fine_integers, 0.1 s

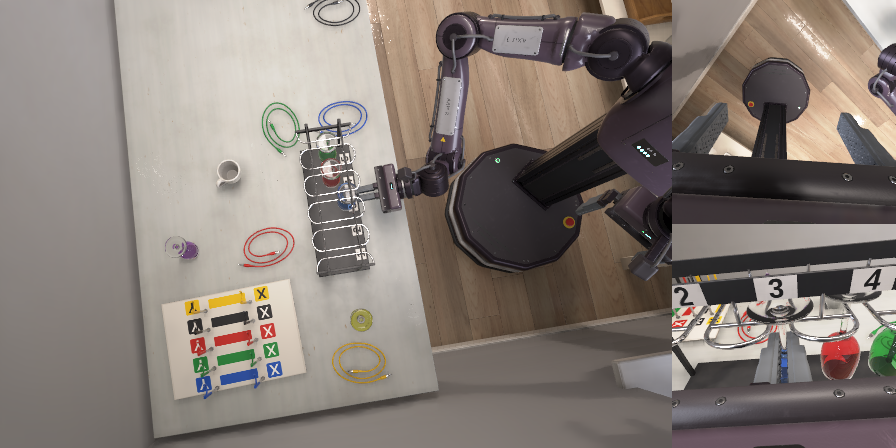R 571 -438 134, 78 -60 -20, -61 -79 0, 6. L 376 -30 475, 0 0 -100, 0 -100 0, 110. Base. Camera 771 -301 1220, -11 -10 -99, -69 73 0
57117,-43836,13359,20506,-6926,16659,568,37553,-3001,47494,-31402,-1,30,11000,0,0,0

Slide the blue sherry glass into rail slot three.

58783,-45223,13155,20546,-6929,16646,13,37519,-3030,47499,-31407,1,26,11000,-2,2,1
